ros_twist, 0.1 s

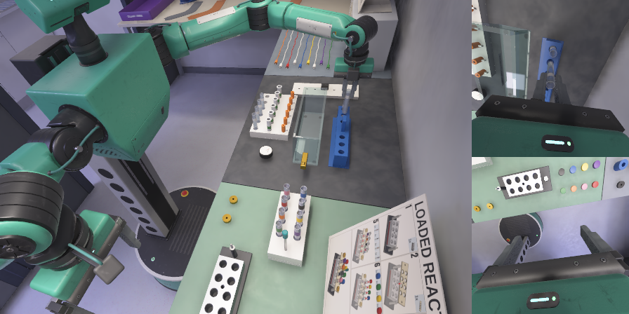R 382 -480 321, 0 0 -100, 0 -100 0, 110. L 747 283 159, -1 0 -100, 100 -1 -1, 15. Base. Camera 680 -546 748, -30 61 -74, 95 28 -15

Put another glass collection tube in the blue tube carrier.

right_twist: {linear: {x: 0.000, y: 0.000, z: 0.000}, angular: {x: 0.00, y: 0.00, z: 0.00}}
right_gripper: {position: 0.110}
left_twist: {linear: {x: 0.002, y: 0.006, z: -0.094}, angular: {x: 0.00, y: 0.00, z: 0.00}}
left_gripper: {position: 0.011}
cmd_vel: {linear: {x: 0.000, y: 0.000}, angular: {z: 0.00}}
